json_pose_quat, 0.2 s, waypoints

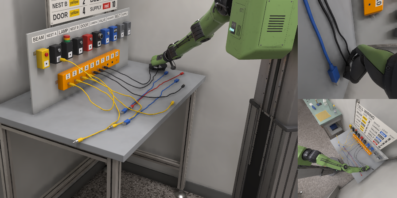R 125 -837 2, -29 -61 -74, 91 -42 -1, 2, tips 17 35 105, 20 60 107, 7 44 71, -10 40 63. Base. Camera 725 1063 676, -26 -88 -40, -97 26 6
{"arm": {"position": [0.125, -0.837, 0.002], "rotation": [0.193, 0.786, 0.501, -0.308], "gripper": 0.002, "thumb": [0.017, 0.035, 0.105], "index": [0.020, 0.060, 0.107], "middle": [0.007, 0.044, 0.071], "ring": [-0.010, 0.040, 0.063]}, "base": [0.000, 0.000, 0.000]}

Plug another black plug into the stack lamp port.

{"arm": {"position": [0.124, -0.835, -0.001], "rotation": [0.191, 0.787, 0.501, -0.306], "gripper": 0.000, "thumb": [0.020, 0.052, 0.095], "index": [0.022, 0.042, 0.097], "middle": [0.007, 0.044, 0.068], "ring": [-0.010, 0.040, 0.060]}}
